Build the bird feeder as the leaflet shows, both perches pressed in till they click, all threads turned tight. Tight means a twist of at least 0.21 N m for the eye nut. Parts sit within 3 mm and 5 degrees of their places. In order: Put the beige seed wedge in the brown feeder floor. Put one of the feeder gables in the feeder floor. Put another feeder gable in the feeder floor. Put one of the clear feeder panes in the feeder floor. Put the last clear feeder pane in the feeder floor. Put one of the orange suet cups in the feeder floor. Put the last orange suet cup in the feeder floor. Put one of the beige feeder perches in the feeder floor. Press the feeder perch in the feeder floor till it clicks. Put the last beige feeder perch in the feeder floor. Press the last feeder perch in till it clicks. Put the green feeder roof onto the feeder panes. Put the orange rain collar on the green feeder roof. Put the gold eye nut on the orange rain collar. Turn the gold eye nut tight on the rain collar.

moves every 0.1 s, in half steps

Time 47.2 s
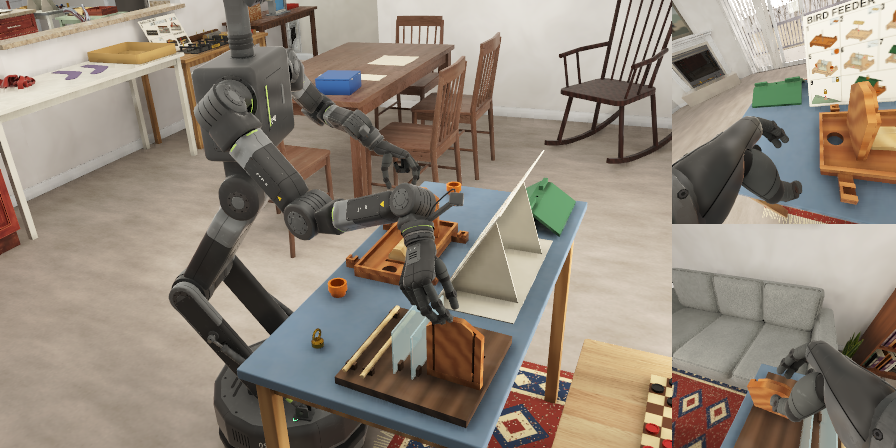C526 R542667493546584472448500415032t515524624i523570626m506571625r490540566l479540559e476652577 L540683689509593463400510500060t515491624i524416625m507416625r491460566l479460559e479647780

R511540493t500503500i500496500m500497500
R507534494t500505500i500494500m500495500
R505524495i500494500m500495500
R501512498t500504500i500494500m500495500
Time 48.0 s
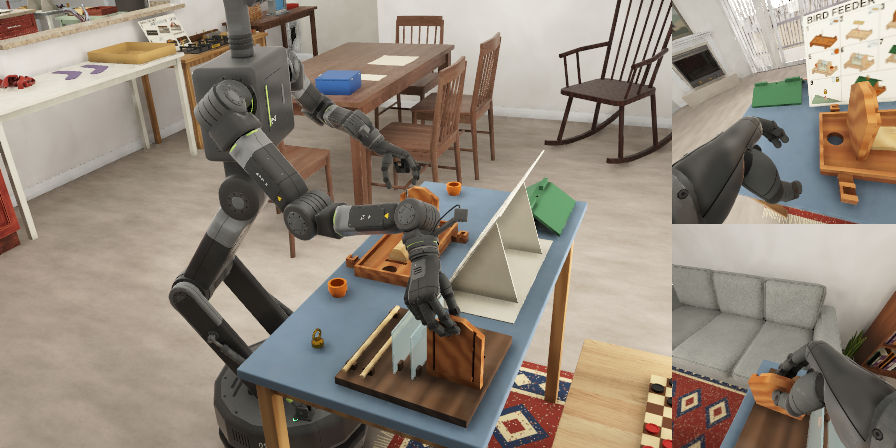C526 R544674491546584472448500415014t515530625i524559627m506560626r490540566l479540559e476652577 L540683689509593463400510500060t515491624i524416625m507416625r491460566l479460559e479647780

Rm500494500
Rm500494500
Rt501509498i499495499m500498498
Rt502520494i499491497m500495496r500500498l500500498
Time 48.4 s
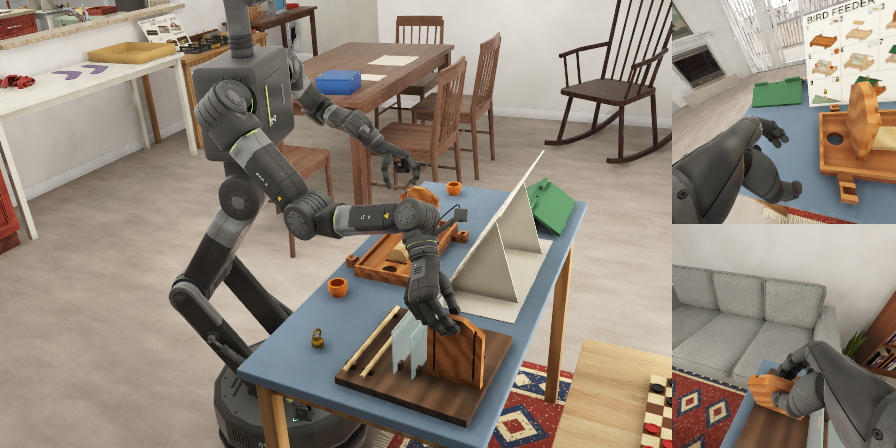C526 R544674491546584472448500415012t515529625i523557625m506557626r490540566l479539559e476652577 L540683689509593463400510500060t515491624i524416625m507416625r491460566l479460559e479647780

Rt503528490i498487496m499491494r500500497
Rt503527490i498486495m499489494l501500497
R499490502i497486495r500500497
R499476502r500500497l501500498
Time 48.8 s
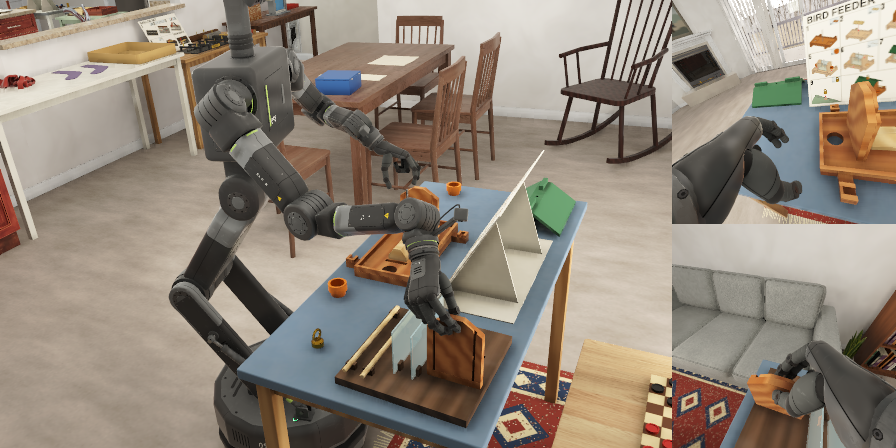C526 R544674492546584472447500415010t515531624i524556626m506557625r490540562l479540556e476652577 L540683689509593463400510500060t515491624i524416625m507416625r491460566l479460559e479647780

R500458500498498499500l500500498
R500446500498494499500r500500497l500500498
R505436503500484500500
R512428509500472500500i497486494r500501497l500501498
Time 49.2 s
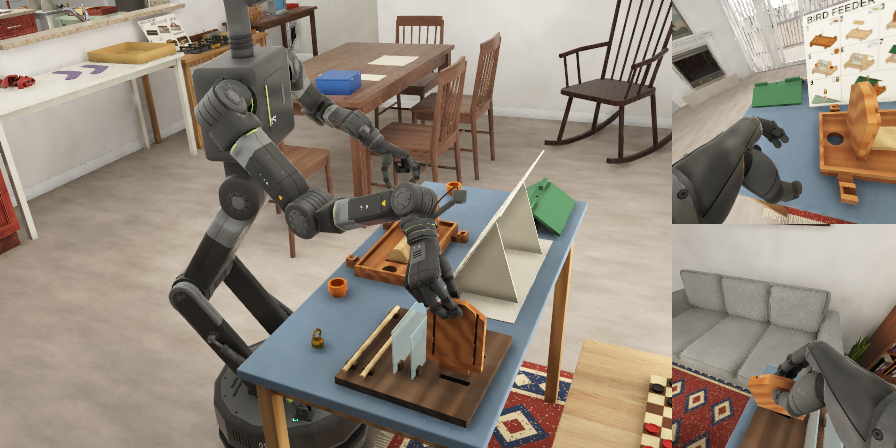C526 R545663492548584475454500411010t515531624i524556626m506557625r490540559l479540554e477651576 L540683689509593463400510500060t515491624i524416625m507416625r491460566l479460559e479647780

R519426518500462500500
R523430527500458500500
R522436534500458500500r500501498l500501498e497494486
R520444542500458500500e495496489
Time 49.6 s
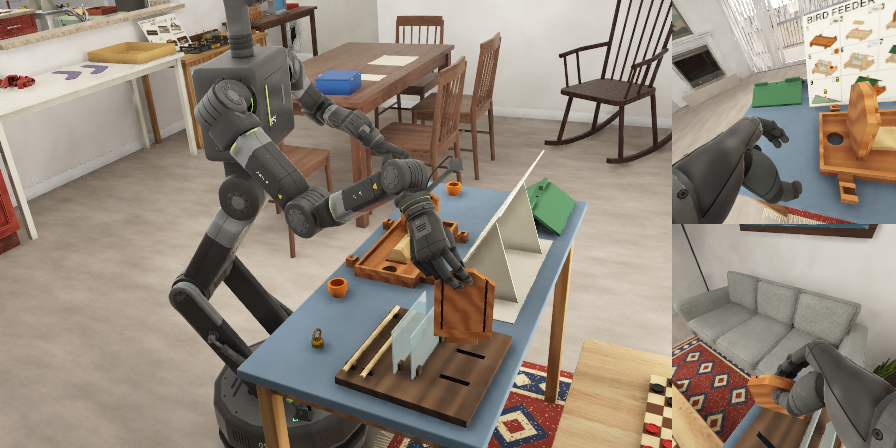C526 R549650498553584488479499402010t514531624i524556625m506557625r490541557l478541552e477649574 L540683689509593463400510500060t515491624i524416625m507416625r491460566l479460559e479647780

R515452548500458500500e492502492
R510458551502458500500m500489495r499501499
R502464553500458500500
R498468554500458500500
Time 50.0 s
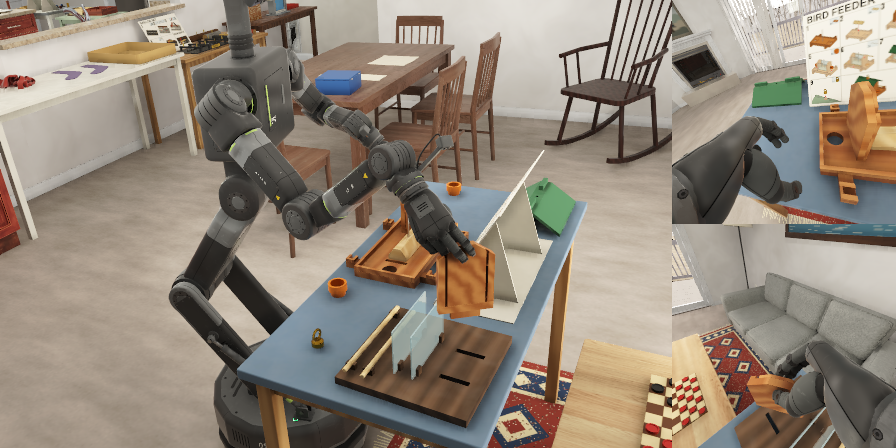C526 R551643509554584504508499400010t514531624i524556625m506558625r490542556l478541551e475650573 L540683689509593463400510500060t515491624i524416625m507416625r491460566l479460559e479647780

R493474557500458500500
R491478556502458500500
R488482554502458500500
R486484555502458500500
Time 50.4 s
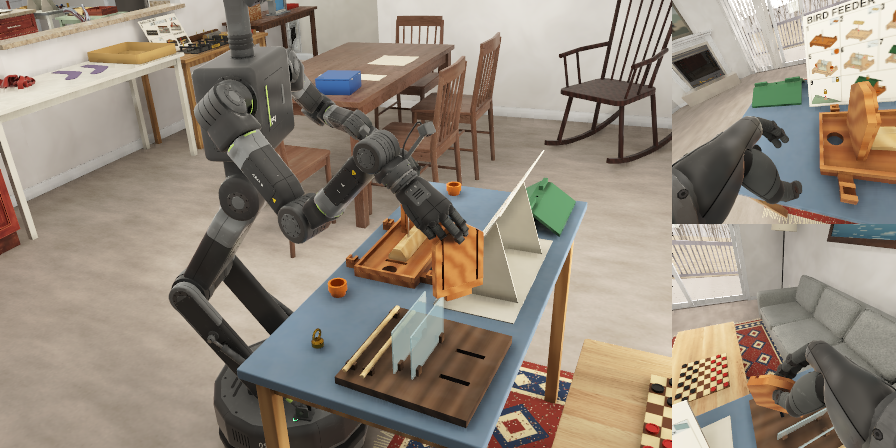C526 R550640519551584517532500405010t514531624i524556625m506558625r490542556l478541551e473651573 L540683689509593463400510500060t515491624i524416625m507416625r491460566l479460559e479647780

R486486555500458500500
R484490553500458500500
R484492553502458500500
R483494551502458500500
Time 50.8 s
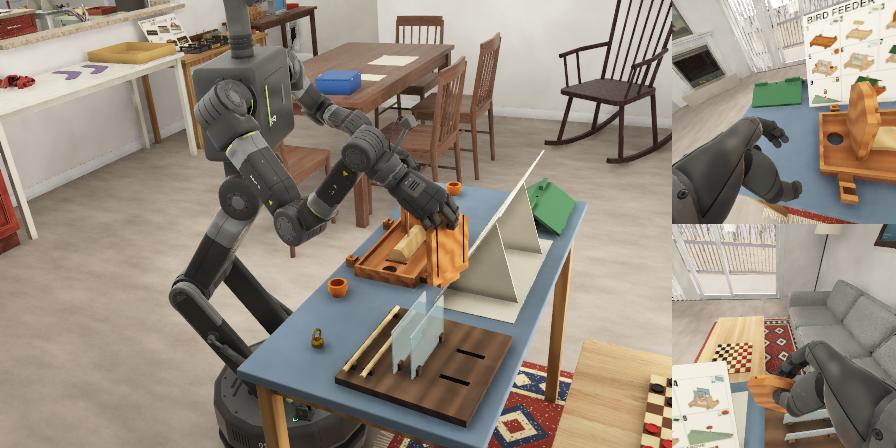C526 R547638531543584533560500420010t514531624i524556625m506558625r490542556l478541551e470653572 L540683689509593463400510500060t515491624i524416625m507416625r491460566l479460559e479647780

R484494553502458500500
R481496552500458500500
R481498552500458500500t505526491i496485494r500501500
R481500552500458500500
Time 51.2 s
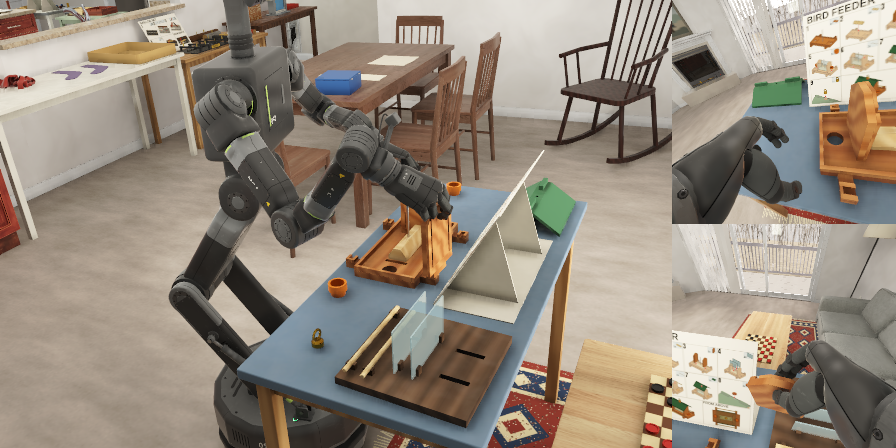C526 R543638542533584543580500440010t515532624i524556626m506558625r490543556l478542551e468654571 L540683689509593463400510500060t515491624i524416625m507416625r491460566l479460559e479647780

R484500553502458500500
R484500553502458500500e484500485
R484502553500458500500e470498470
R482504554500458500500e460496460
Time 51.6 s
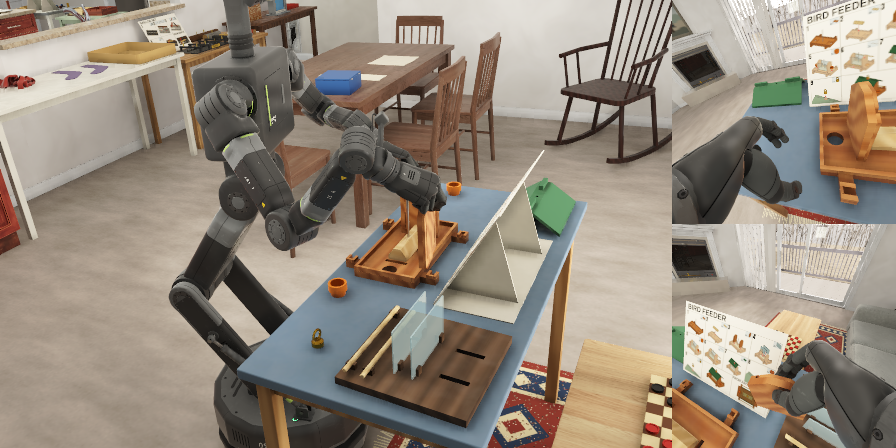C526 R540638553519584550594499465010t515532625i523556626m506558625r490543556l478542551e465654569 L540683689509593463400510500060t515491624i524416625m507416625r491460566l479460559e479647780

R483506551500458500500e462494462
R484506553502458500500e464490461
R486506555502458500500e466486463
R484508555502460501500e468484462
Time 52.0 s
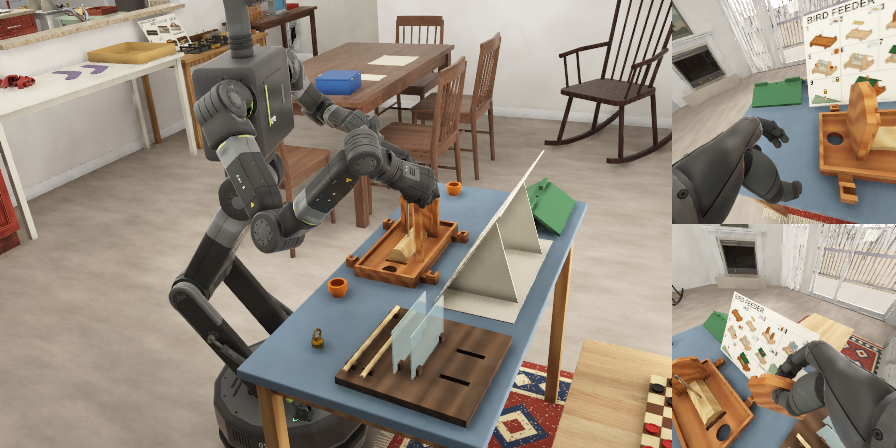C526 R536640564504584554600500493010t515532625i523556626m506558625r490543556l478542551e458652561 L540683689509593463401510500060t515491624i524416625m507416625r491460566l479460559e479647780

R487508557502458500500e475482465
R485510557502458500500e489488480
R487510559500458500500e500490490
R488512560500460500500e502488491
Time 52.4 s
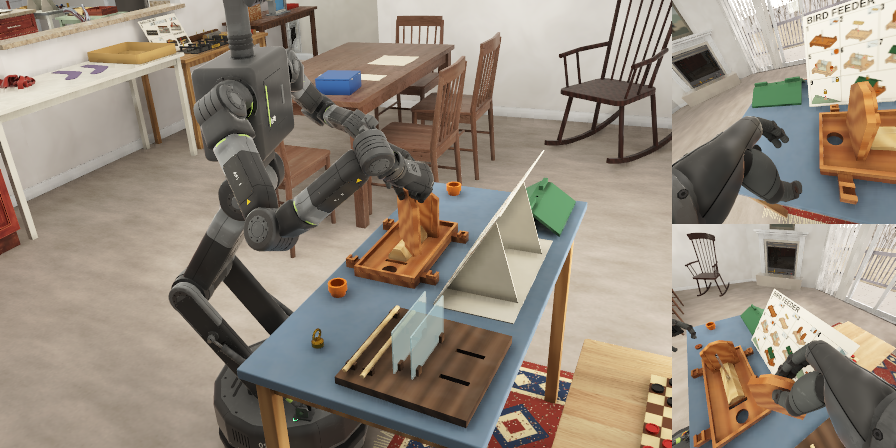C526 R533642575488584553598500522010t515532625i523556626m506558625r490543556l478542551e455650557 L540683689509593463401510500060t515491624i524416625m507416625r491460566l479460559e479647780

R490514560500460500500e507490496
R490516562502458500500e509490496
R489518564500458500500e516492500
R490520564500458500500e519494504
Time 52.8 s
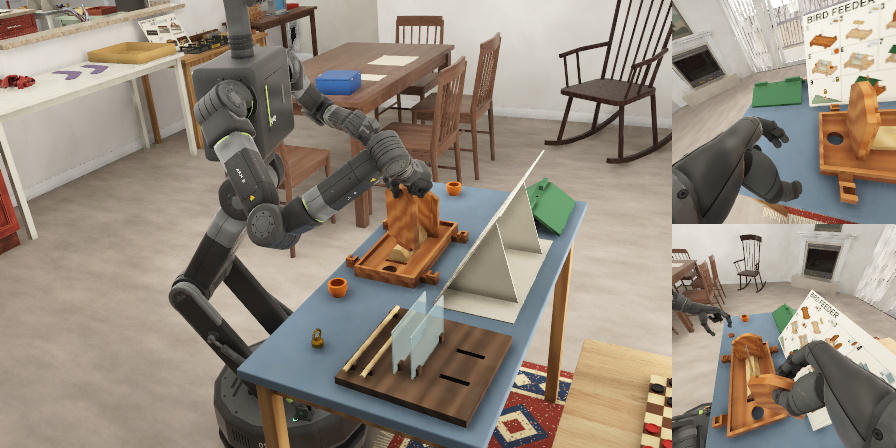C526 R530646587474584547588500548010t515532625i523556626m506558625r490543556l478542551e457648556 L540683689509593463400510500060t515491624i524416625m507416625r491460566l479460559e479647780

R491522566500458500500i497484492m499490495e521490503
R493524565500460500500e525492509
R493528567500460500500e529500520
R494534571502458500500e534500523
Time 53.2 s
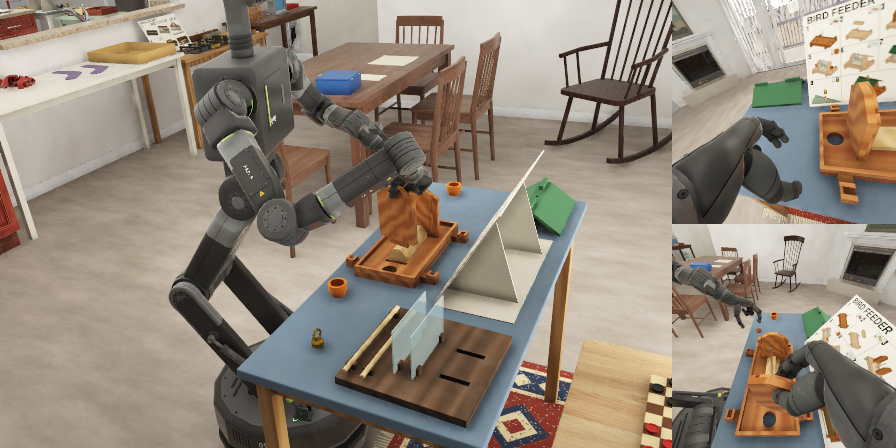C526 R529652600462584538571500571010t515532625i523556625m506557625r490543556l478542551e462646558 L540683689509593463401510500060t515491624i524416625m507416625r491460566l479460559e479647780

R498540568502460500500e534496521
R500546562500462500500
R501548547500468500500
R500544527500480500500
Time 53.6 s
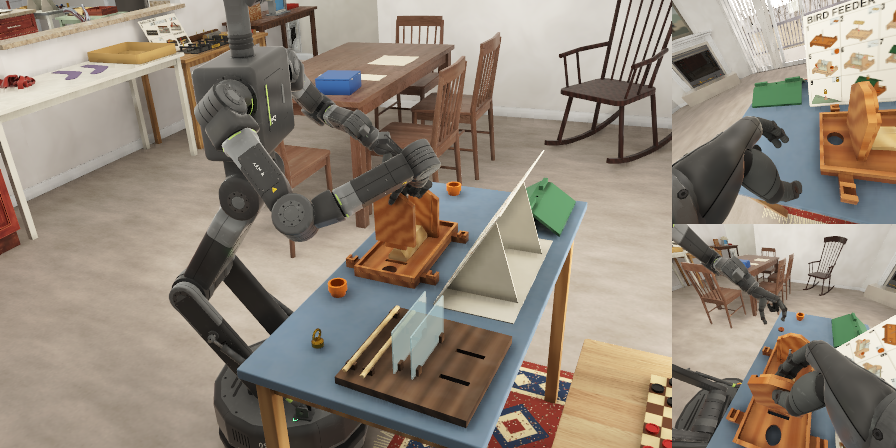C526 R528661611453584528551500586010t515532625i523556625m506557625r490543556l478542551e469647563 L540683689509593463400510500060t515491624i524416625m507416625r491460566l479460559e479647780

R498530509500490500500
R498514500
hold
Rt502526490m500492497
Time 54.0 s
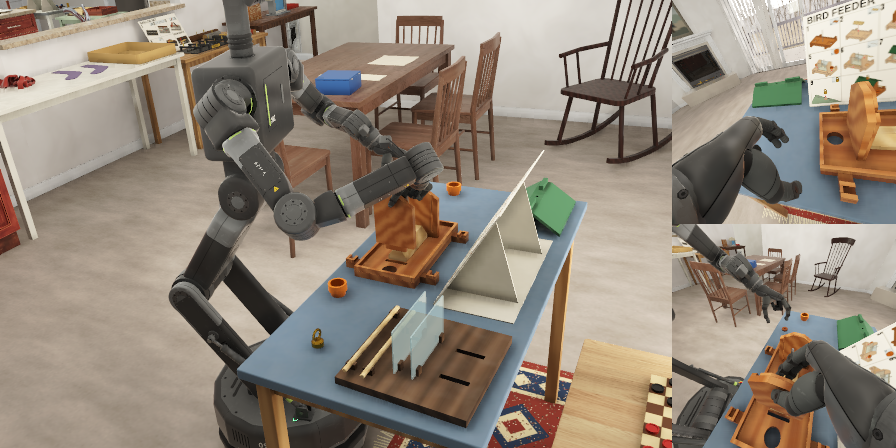C526 R528662611453584527549499587010t517531625i523556625m506557624r490543556l478542551e470647565 L540683689509593463401510500060t515491624i524416625m507416625r491460566l479460559e479647780

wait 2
R498508499
R498504499
R498502499
R498500499
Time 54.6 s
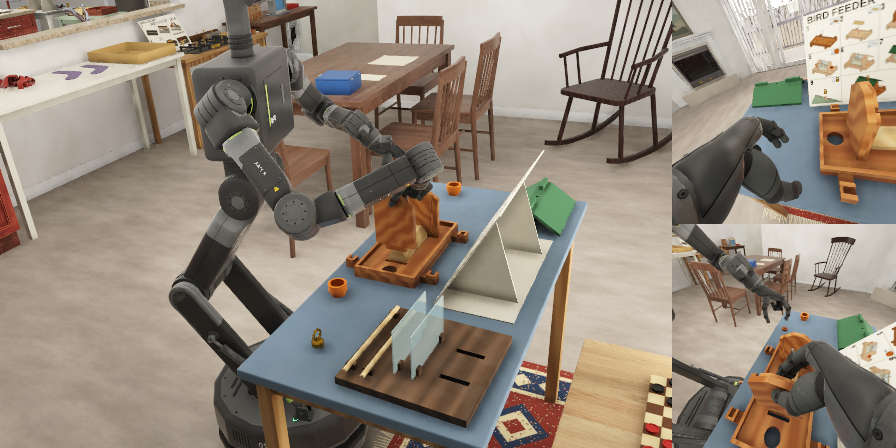C526 R529662611453584527549500587010t516531625i523556625m507557625r490543556l478542551e470647565 L540683689509593463400510500060t515491624i524416625m507416625r491460566l479460559e479647780

hold
hold
R498504499498500500500t501525490
R497506497495498503500e502490491
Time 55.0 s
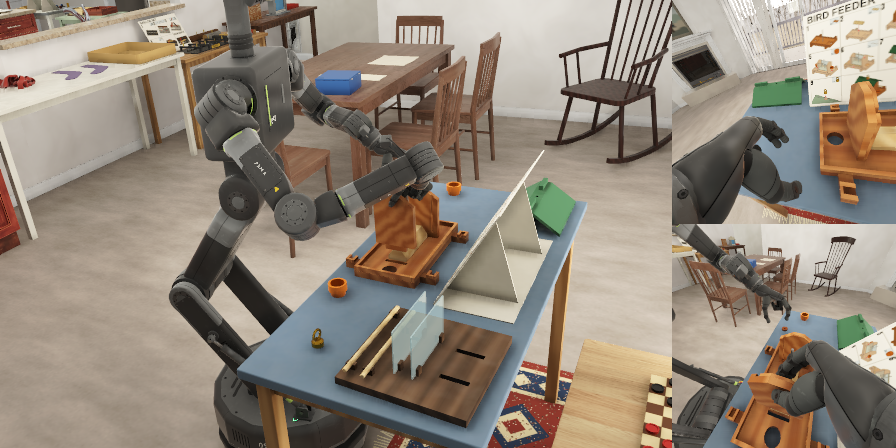C526 R528662611452584527549500587010t516531625i523556625m507557625r490543556l478542551e470647565 L540683689509593463401510500060t515491624i524416625m507416625r491460566l479460559e479647780

R499512496e503486487
R499518496495498503500e499488488
Re496496493
R497516497
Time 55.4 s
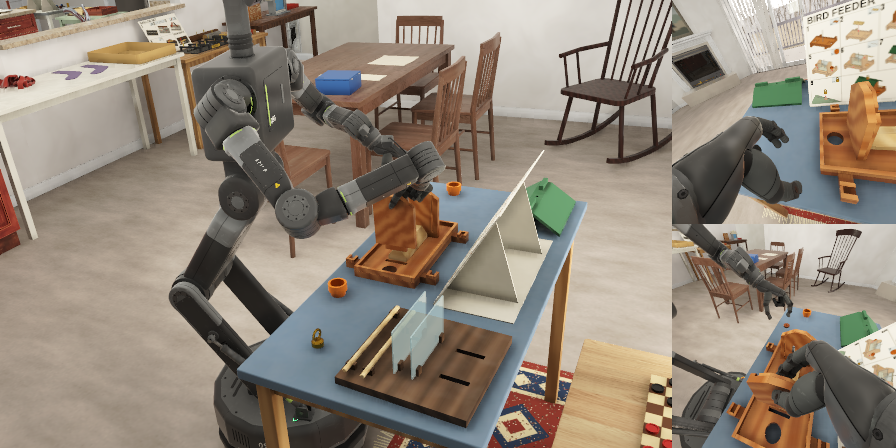C526 R528664611451584523547503588010t515531624i523556625m507557625r490543556l478542551e471644563 L540683689509592463401510500060t515491624i524416625m507416625r491460566l479460559e479647780

hold
hold
hold
R500506500497506503500
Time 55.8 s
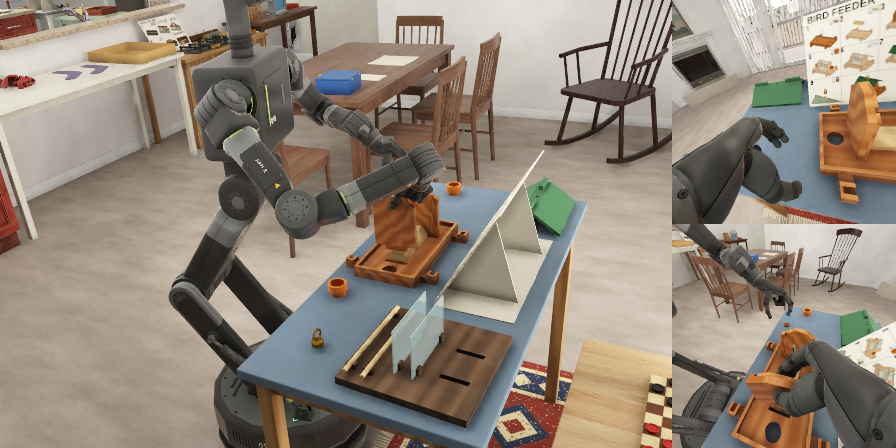C526 R528664611451584523547503588009t514532624i523555624m507557625r490543556l478542551e471645563 L540683689509593463401510500060t515491624i524416625m507416625r491460566l479460559e479647780

R500510500493512504500
R500516500493512504500
R498522499493510504500i498486495
R497522497495508503500
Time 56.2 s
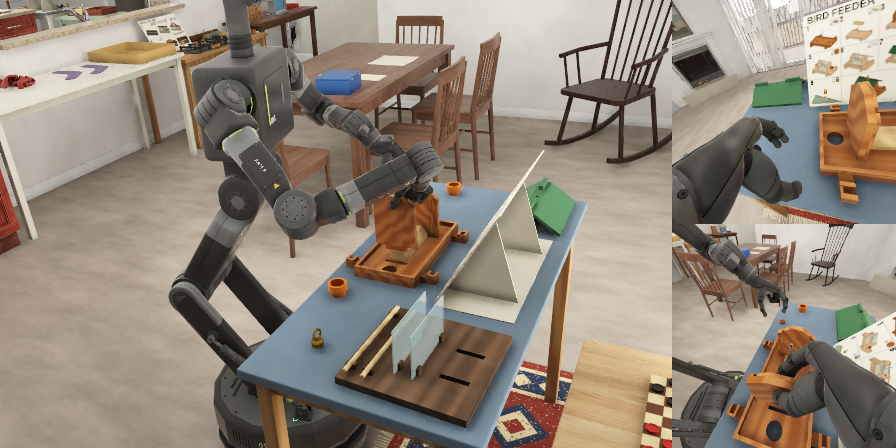C526 R529665611450584523553508585010t514531624i523555625m507558625r490543556l478542551e470645562 L540683689509592463401510500060t515491624i524416625m507416625r491460566l479460559e479647780

R499514496497504503500
hold
R498508499
hold
R498508499498502500500
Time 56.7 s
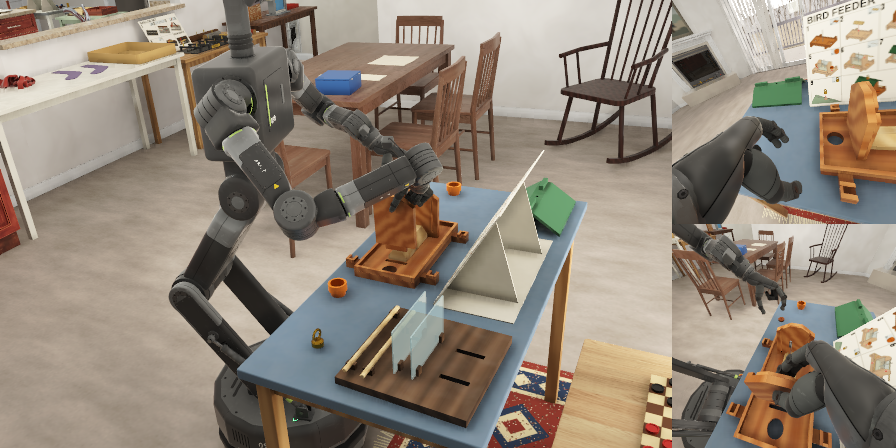C526 R529666611450584523554509584010t514531624i525555625m507558625r490543556l478541551e470645562 L540683689509593463401510500060t515491624i524416625m507416625r491460566l479460559e479647780

R496510499494502501500
R496510501491502504500
R494510501489502505500t504526491m498490496
R494512501
